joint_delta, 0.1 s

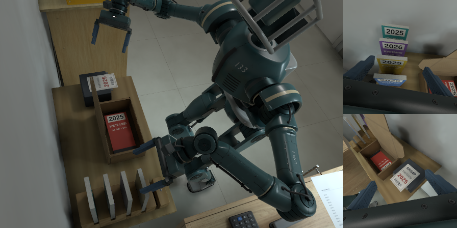R joints 46 52 -18 104 -88 82 -24, 510 -238 223, 40 65 -65, 85 -53 0, 110. L joints 97 71 -80 120 -119 67 47, 534 295 262, 79 -4 -62, -10 -99 -6, 110. Torso joints 349. Base. Camera 667 561 1036, -30 -46 -84, -93 32 16

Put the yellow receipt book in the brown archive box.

L463510490495425461572500
